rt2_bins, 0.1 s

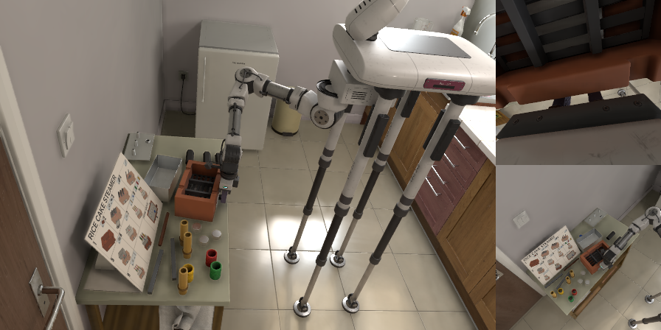R 614 136 33, 5 -1 -100, -17 -99 0, 26. Base. Camera 712 1255 1113, -12 -77 -62, -99 6 12

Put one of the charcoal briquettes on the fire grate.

0 128 128 131 128 128 128 194 128 128 128
